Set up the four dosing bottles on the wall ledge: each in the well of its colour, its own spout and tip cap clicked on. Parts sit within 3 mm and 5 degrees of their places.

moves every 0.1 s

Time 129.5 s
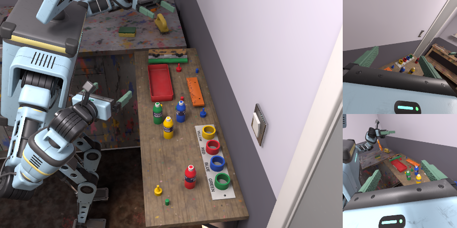C542 R454662460540517590592496460110e382712408 L494657576572511431432486428110e427688675

hold
R499496500e506502502 L499495500e498493501
R498486500500500499500e514501506 L497484500500500499500e494479502
R497478500500500498500e517495508 L496475500500500498500e488467502
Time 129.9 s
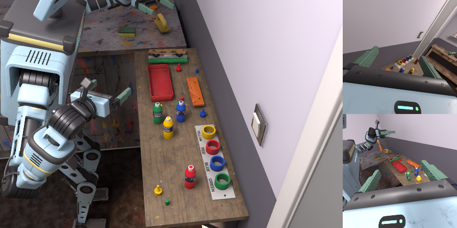C542 R453658460540516590591494460110e385712409 L493651576572510431432487428110e427684676

R498476500e514489508 L498474500e486464501
R500481500e510488507 L500482500e486468500
R503490501e508492506 L503492500e488477500
R505500501500500502500e507499505 L506504501500500502500e494490500
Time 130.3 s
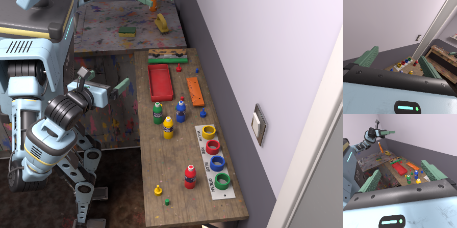C542 R453651460540516590591495460110e390708412 L493645576572510431432488427110e421670676

R504504500e505502503 L505507501
R501501500500500501500e503501500 L501503500500500501500
hold
hold
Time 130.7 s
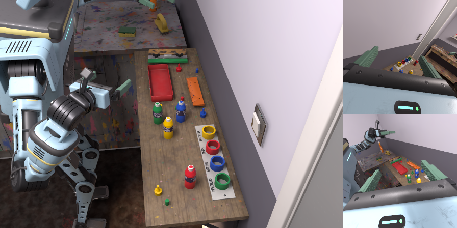C542 R454652460540517590592496460110e391708412 L494646576572511431432486428110e420670676

B500501501
B503505511
B507513527
B510521543
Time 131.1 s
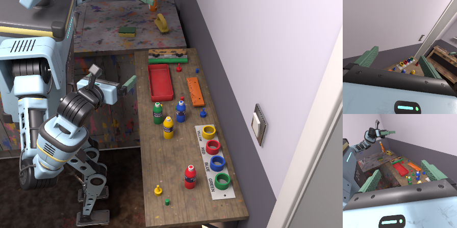C542 R458652465537517592593496463110e397708415 L493646582574511434435487425110e417670680

B512525550
B512524546
B509518534
B504508516
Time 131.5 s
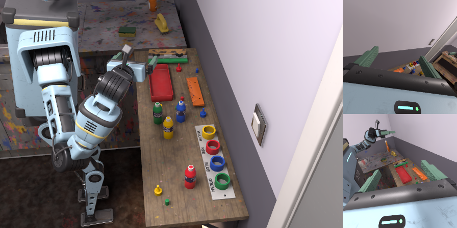C542 R473651490523517596597496477110e418708430 L491646611583511445446486417110e402670695

hold
hold
hold
hold
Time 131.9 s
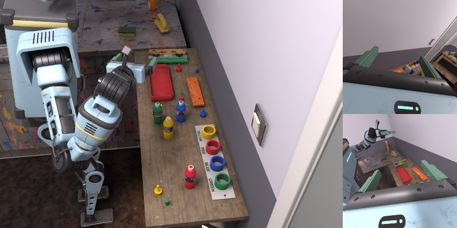C542 R472652488524517596597496477110e419708430 L491646609582511445446487417110e401670695

hold
R500500500
hold
hold
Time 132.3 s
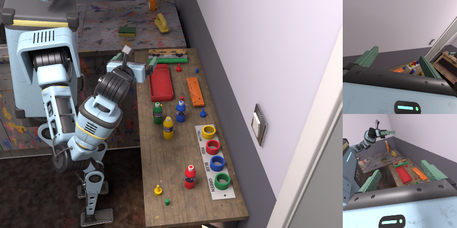C542 R472652488524517596597496477110e419708430 L491646609583511445446487417110e401670695

hold
hold
R501500501
R503501501499500502500
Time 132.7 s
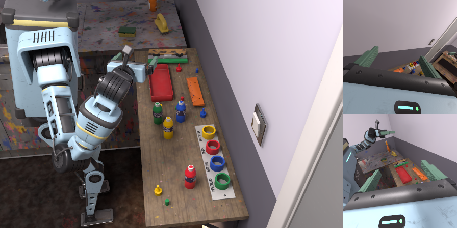C542 R472652489524517596597496477110e419708430 L491646609583511445446487417110e401670695

R505502503499501504500
R508504505498501505500e505496499
R511506507497501507500e508495499
R514507509496502509500e508491497
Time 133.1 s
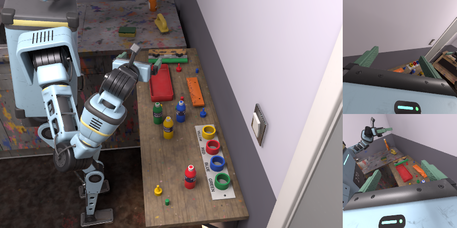C542 R476654491523523595597505475110e421706429 L491646609583511445446487417110e401670695

R517510510496504511500e508489496
R519512510495505512500e509488496
R521515511494505513500e510486495
R522516510493507514500e510483494
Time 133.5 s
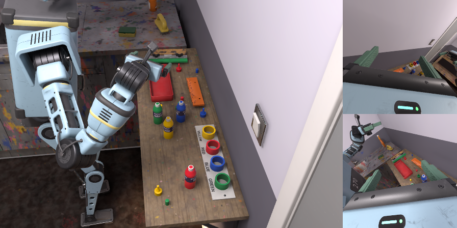C542 R484658495524533591593518469110e425700427 L491646609583511445446487417110e401670695

R523521509492509515500e509482494
R524524507491510515500e508480494
R524526504490511515500e508479495
R524529500489513516500e507478494
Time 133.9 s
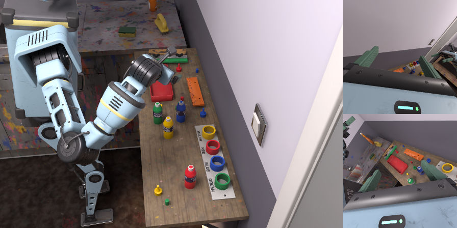C542 R496670498528553580579535450110e429692425 L491646609583511445446487417110e401670695

R524532496489515515500e506478494
R524533491488517514500e504477494
R522533485488519513500e502476494
R520534478488520512500e500476494
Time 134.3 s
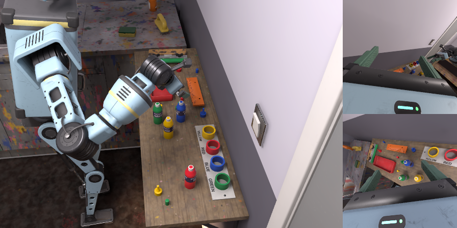C542 R506685493533572561554539425110e431681422 L491646609583511445446487417110e401670695

R518536472488520512500e499477494
R517531467488521509500e497477494
R514531462487522508500e495478494
R511529458488522507500e494479495
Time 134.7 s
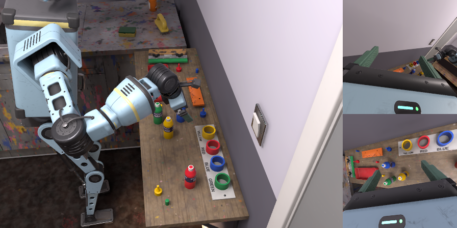C542 R513699478537586535521529407110e429672420 L491646609583511445446486417110e402670695

R508526456489521506500e491480494
R504523454489520505500e491481495
R501522454490519504500
R500516454491518502500
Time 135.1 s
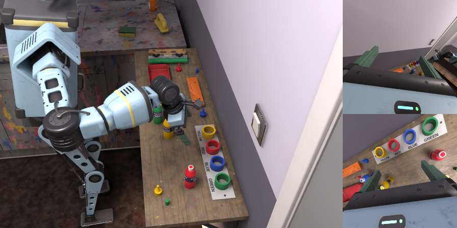C542 R514709458538592511490515402110e426664417 L491646609583511445446487417110e401670695

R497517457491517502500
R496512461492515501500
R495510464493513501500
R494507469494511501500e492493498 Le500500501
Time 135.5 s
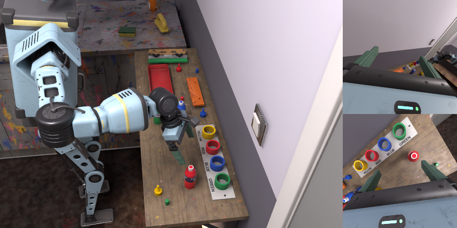C542 R513714443537593494470505405110e422658416 L491646609583511445446487417110e401670695

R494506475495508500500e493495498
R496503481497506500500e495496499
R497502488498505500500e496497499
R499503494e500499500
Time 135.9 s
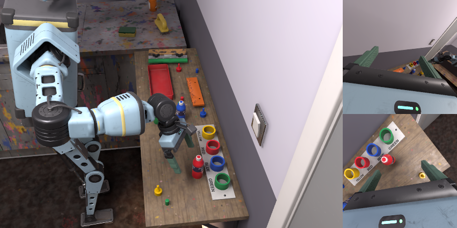C542 R511716434535592485460500408110e420657416 L491646609583511445446486417110e401670695

R500500498
hold
hold
R502497506
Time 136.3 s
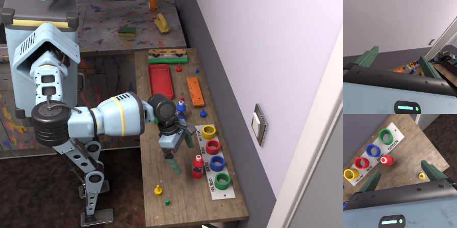C542 R511716433535592485460500408110e419656416 L491646609583511445446487417110e401670695

R505495512500499500460
R510495520500496500460
R514497525500494500460
R513503518499495500471
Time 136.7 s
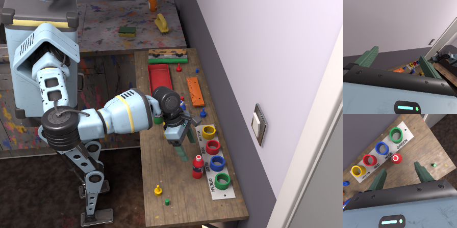C542 R515714442536592487466500406069e425663417 L491646609583511445446487417110e401670695

R509509507
R504507500
hold
hold
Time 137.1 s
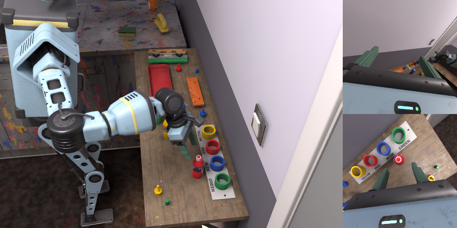C542 R517716443536592487467499406061e427666418 L491646609583511445446487417110e401670695

hold
R502505500
R504510499
R507518498
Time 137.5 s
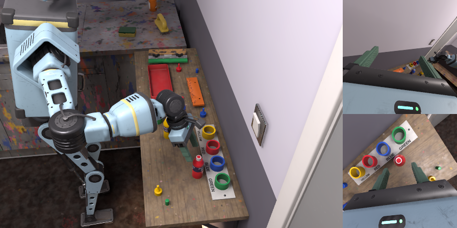C542 R518718443536592487467500406061e428667418 L491646609583511445446487417110e401670695

R509525497501500500500
R511528497
R511527496
R507521497
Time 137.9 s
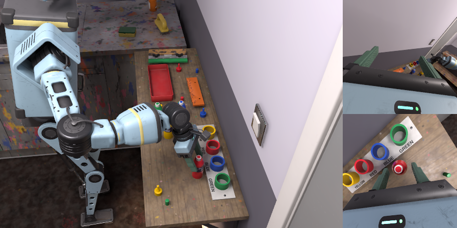C542 R522730441536593488467500406061e431673420 L491646609583511445446487417110e401670695

R504513498
R502505499
hold
hold
R500500500500499500474
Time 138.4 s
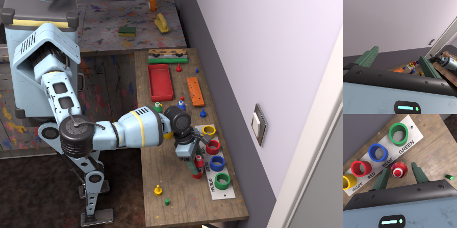C542 R523733441536592488467500406061e432675421 L491646609583511445446487417110e401670695

hold
R500500500
hold
hold
hold
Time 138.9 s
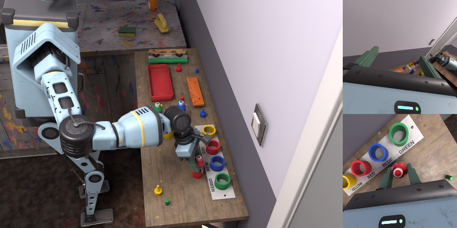C542 R523733440536592488467500405038e432675421 L491646609583511445446487417110e401670695

L498500506
L497500514
L494500526
L491501536
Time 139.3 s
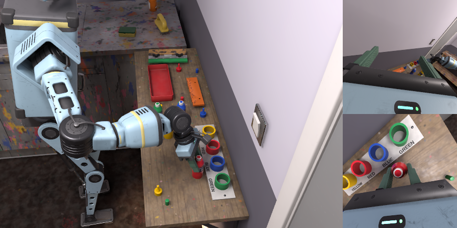C542 R523733440536592488467500405038e432675421 L490646616583511445446486417110e395668698

L490500541
L490500539
L493500529
L496500519
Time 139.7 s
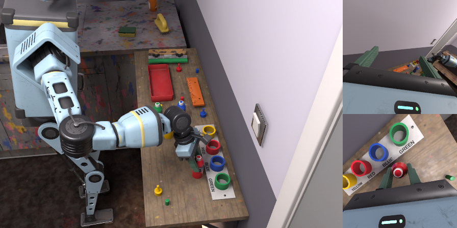C542 R523733441536592488467500405038e432675421 L486646632583511445446487417110e379665702

L499500508
hold
L500500500
hold
hold
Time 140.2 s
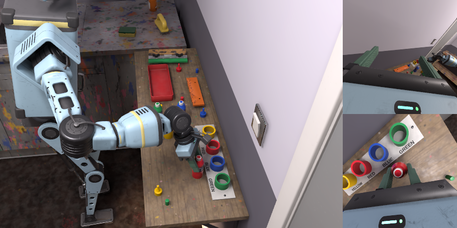C542 R523733441536592488467500405038e432675421 L485646634583511445446486417110e377664702

R500492500
R501482502
R503471511500497500500
R505465523500494500500e510498504
